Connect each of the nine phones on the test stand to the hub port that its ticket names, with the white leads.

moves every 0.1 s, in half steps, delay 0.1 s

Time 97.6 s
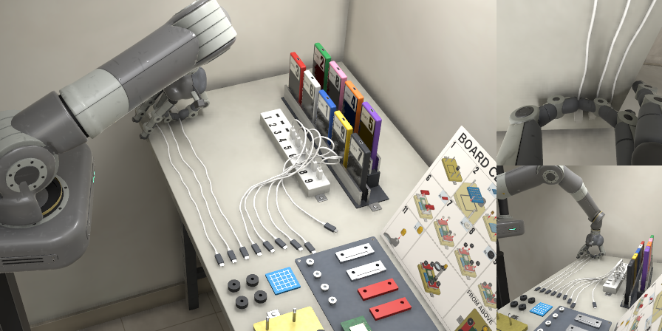C542 R458811640483598511410489458000t500488658i530600674m500507661r470599675e481689550

Rt500515490m500475481r500497501
Rt500517488m500472478
Rt500519487m500470476r500498501
Rt500520486m500468474r500498501
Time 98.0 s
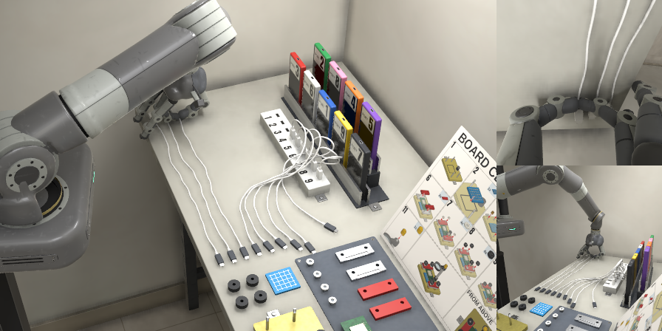C542 R458810640483598511410489458000t500488658i530600674m500507661r470596676e481689550

Ri500512493r500514492
Ri500519488r500519489
Rr500519489
Ri500518487r500518487
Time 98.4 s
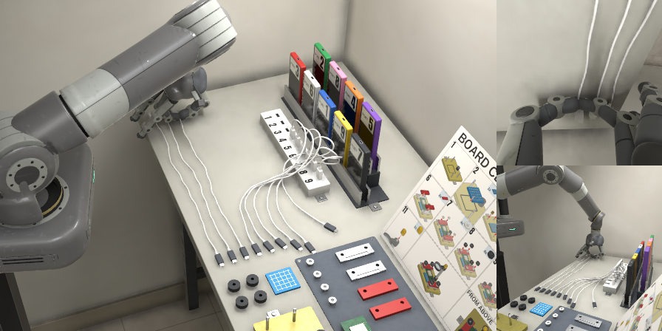C542 R458811640483598511410489458000t500488658i530612667m500507661r470610668e481689550

Ri500512490r500513489
Ri500508493
R500498500i500503498m500469474r500506494
Rr500506494
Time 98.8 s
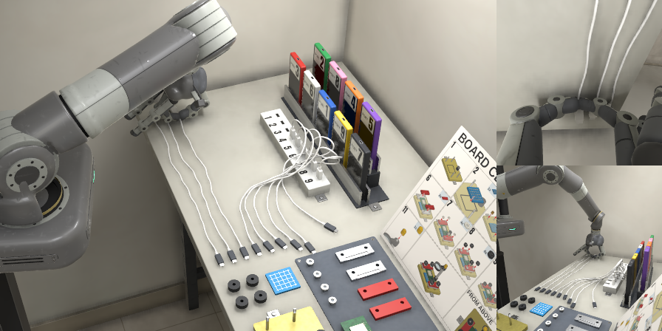C542 R458811640483598511410489458000t500488658i530626656m500507661r470621660e481689550

hold
hold
R501484499499498496500
R504468499498492491500
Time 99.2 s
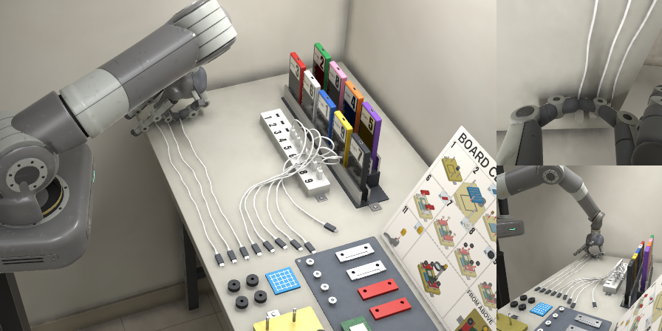C542 R458810640483598511410489458000t500488658i530624657m500507661r470622659e481689550

R509462498494484484500
R514464498490478480500
R519468497489476475500
R523470496490476474500
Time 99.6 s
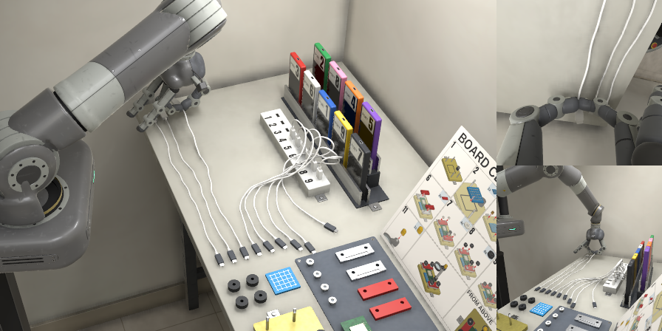C542 R461802640495600504416498446000t500488658i530624658m500507661r470623659e477683553

R527468494490476474500
R533470492490476474500
R539472492490476474500e483480508
R540474491491478475500
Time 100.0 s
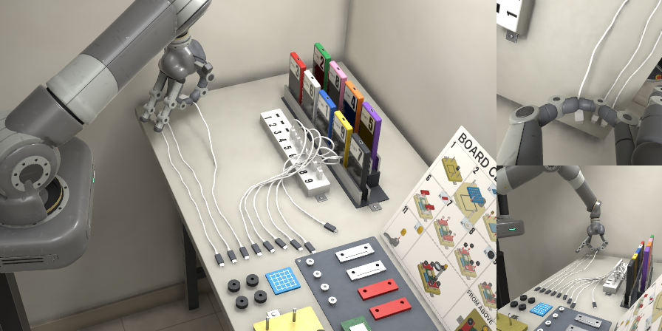C542 R468796638515599498428509431000t500489658i530624658m500507661r470623659e470676556

R544478490491478475500
R547478490491476473500
R550478487492478470500
R552480486491478473500
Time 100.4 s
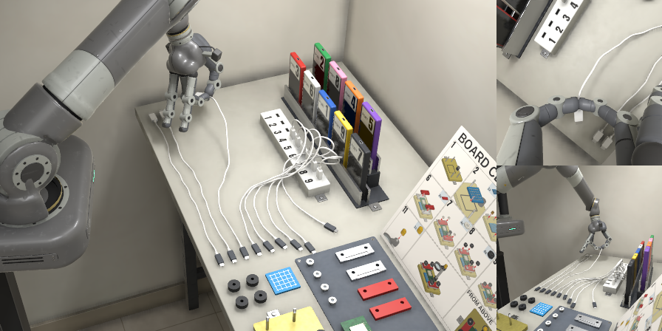C542 R479790636534594496444517419000t500489658i530624658m500507661r470623659e467672557

R555482486491478473500
R556484484493480471500
R553486484493480471500e493492498
R555488483492480470500e496496498
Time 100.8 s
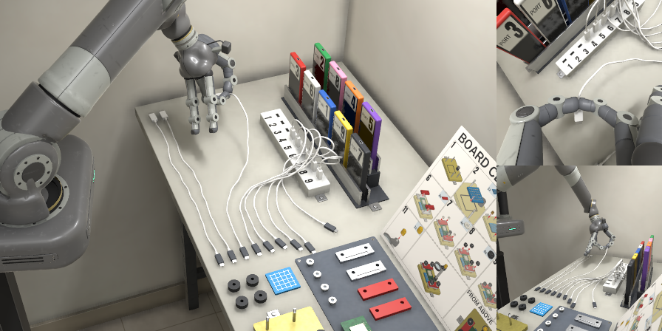C542 R492786633554584498463522410000t500489658i530624658m500507661r470623659e464668557

R558490483492482470500e494498503
R555492483492482470500e496498504
R552494483492482470500
R552498483492482470500
